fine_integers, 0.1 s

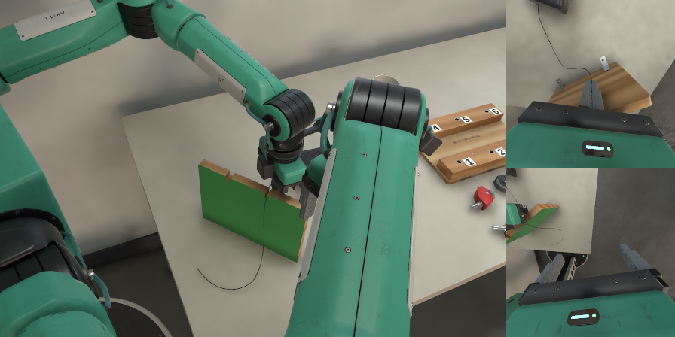R 417 -401 342, 0 0 -100, 0 -100 0, 110. L 524 -176 138, -1 0 -100, -24 -97 1, 0. Camera 119 -571 821, 44 52 -73, 78 -62 3
41656,-40075,34180,-31395,-10,36,11000,52353,-17571,13844,31134,-3870,-150,0

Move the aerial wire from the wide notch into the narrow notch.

41658,-40082,34175,-31404,-9,21,11000,52327,-17515,13838,31069,-4000,-69,1600
